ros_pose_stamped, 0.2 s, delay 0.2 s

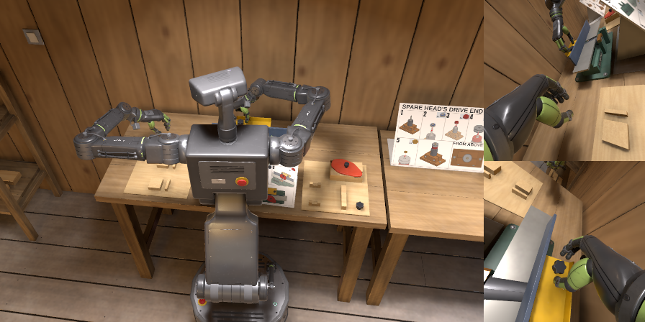R 502 -2 152, -2 -6 -100, 33 94 -6, 47, tips 15 16 125, 24 77 125, 6 78 125, -10 40 66, -22 39 59. L 402 352 168, 13 -23 -97, -48 84 -26, 24, tips 15 -27 124, 21 -66 126, 5 -66 125, -13 -67 121, -27 -68 110. Base. Camera -1079 -141 1501, 69 6 -72, 5 -100 -3
right_pose: {position: {x: 0.5016, y: -0.0017, z: 0.1521}, orientation: {x: -0.167, y: -0.986, z: 0.030, w: 0.004}}
right_gripper: {position: 0.0471}
right_thumb: {thumb_x: 0.0147, thumb_y: 0.0156, thumb_z: 0.1245}
right_index: {index_x: 0.0241, index_y: 0.0775, index_z: 0.1251}
right_middle: {middle_x: 0.0060, middle_y: 0.0780, middle_z: 0.1254}
right_ring: {ring_x: -0.0100, ring_y: 0.0403, ring_z: 0.0659}
right_little: {little_x: -0.0216, little_y: 0.0394, little_z: 0.0589}
left_pose: {position: {x: 0.4018, y: 0.3517, z: 0.1680}, orientation: {x: -0.255, y: 0.958, z: -0.127, w: 0.033}}
left_gripper: {position: 0.0239}
left_thumb: {thumb_x: 0.0152, thumb_y: -0.0271, thumb_z: 0.1238}
left_index: {index_x: 0.0209, index_y: -0.0662, index_z: 0.1257}
left_middle: {middle_x: 0.0045, middle_y: -0.0658, middle_z: 0.1248}
left_ring: {ring_x: -0.0127, ring_y: -0.0667, ring_z: 0.1213}
left_little: {little_x: -0.0273, little_y: -0.0684, little_z: 0.1095}
base: {forward: 0.0000, left: 0.0000, turn_left: 0.000}

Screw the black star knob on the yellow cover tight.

right_pose: {position: {x: 0.5029, y: -0.0019, z: 0.1467}, orientation: {x: 0.184, y: -0.983, z: 0.026, w: -0.005}}
right_gripper: {position: 0.0470}
right_thumb: {thumb_x: 0.0141, thumb_y: 0.0158, thumb_z: 0.1245}
right_index: {index_x: 0.0241, index_y: 0.0773, index_z: 0.1251}
right_ring: {ring_x: -0.0101, ring_y: 0.0403, ring_z: 0.0653}
right_little: {little_x: -0.0214, little_y: 0.0395, little_z: 0.0591}
left_pose: {position: {x: 0.4017, y: 0.3516, z: 0.1679}, orientation: {x: -0.255, y: 0.958, z: -0.127, w: 0.033}}
left_gripper: {position: 0.0243}
left_thumb: {thumb_x: 0.0152, thumb_y: -0.0272, thumb_z: 0.1238}
left_middle: {middle_x: 0.0045, middle_y: -0.0659, middle_z: 0.1248}
left_ring: {ring_x: -0.0128, ring_y: -0.0663, ring_z: 0.1212}
left_little: {little_x: -0.0274, little_y: -0.0685, little_z: 0.1095}
